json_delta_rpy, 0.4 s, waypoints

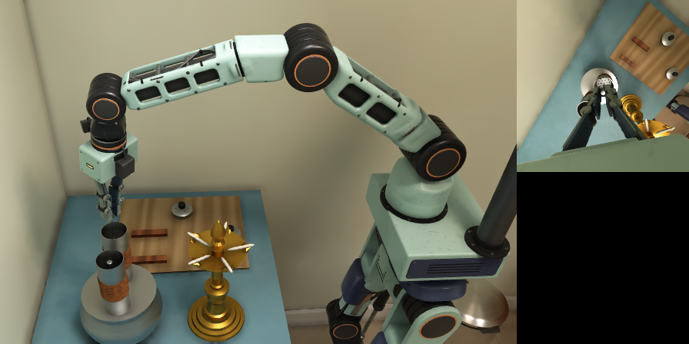R 693 9 320, 10 -8 -99, -62 -79 0, 10. Base. Camera 511 828 1053, -12 -78 -61, -99 10 6

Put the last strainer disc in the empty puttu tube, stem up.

{"arm": {"position": {"x": 0.2, "y": 0.0, "z": -52.7}, "rotation": {"roll": 0.0, "pitch": -0.1, "yaw": 0.0}, "grip": 0.00}, "base": {"forward": 0.0, "left": -0.2, "turn_left": 0.0}}
